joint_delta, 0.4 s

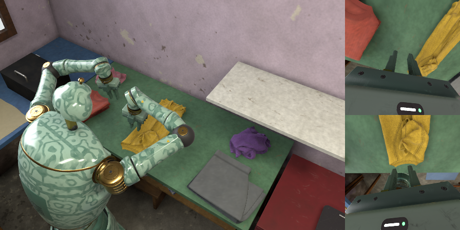R joints 117 24 -84 115 -111 109 42, 418 -39 155, -2 9 -100, 26 -96 -9, 29. L joints 111 50 -79 115 -121 116 50, 497 194 162, 11 -11 -99, 38 -92 15, 28. Torso joints 194. Base. Camera -245 -833 1296, 53 45 -72, 64 -77 0

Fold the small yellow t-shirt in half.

R481580498550492486504500 L478398508518499490567500 B500500500
